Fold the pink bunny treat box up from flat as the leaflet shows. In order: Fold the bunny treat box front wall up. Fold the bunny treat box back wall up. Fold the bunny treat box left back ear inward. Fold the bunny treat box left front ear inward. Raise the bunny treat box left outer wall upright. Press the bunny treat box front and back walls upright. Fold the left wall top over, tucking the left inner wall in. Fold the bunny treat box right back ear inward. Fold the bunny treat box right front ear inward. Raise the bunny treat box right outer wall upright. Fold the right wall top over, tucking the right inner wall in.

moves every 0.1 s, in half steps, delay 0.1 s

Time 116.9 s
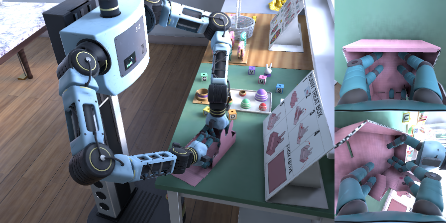C537 R522716471553547571528412538065t519459631i519541631m481541631r481459631e440651394 L531725494500600500580500440032t519524631i519476631m481476631r481524631e537635561

R458500482 Lm500498501
R448498469
R437494452
R422490444 Lt500501501
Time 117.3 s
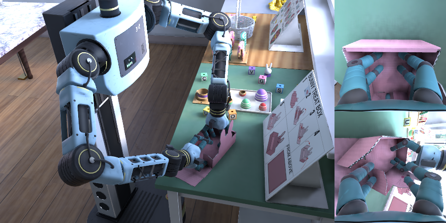C537 R515715467553547570528412538065t519459631i519541631m481541631r481459631e434650392 L531725494500600500580500440032t519524631i519476631m481476631r481524631e537635561

R412492451
R412500468 Lm500497501
R421506495
R435508518
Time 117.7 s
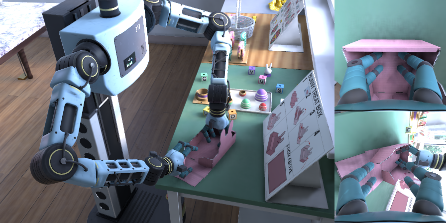C537 R500715460553547570528412538065t519459631i519541631m481541631r481459631e418645390 L531725494500600500580500440032t519524631i519476631m481476631r481524631e537635561

R460506536
R486504546 L497520503500500500500
R517502556 Lr500503500
R541500552
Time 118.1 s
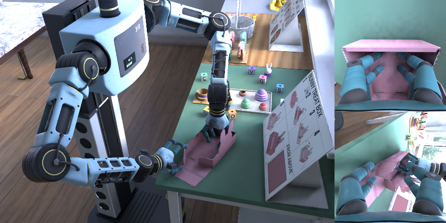C537 R493716465553547570528412538065t519459631i519541631m481541631r481459631e413645391 L531725494500600500580500440032t519524631i519476631m481476631r481524631e537635561

R549500525
R548500495 Lm500497501
R547500483
R551500487
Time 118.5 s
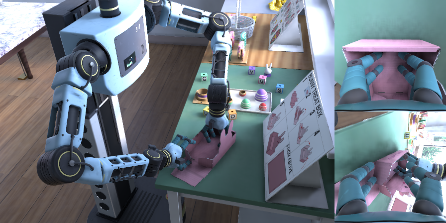C537 R501716469553547570528412538065t519459631i519541631m481541631r481459631e421648391 L531725494500600500580500440032t519524631i519476631m481476631r481525631e537635561

R552500503 Lt499501500
R551500515e554504501
R542500529 Lr500501501
R532500536
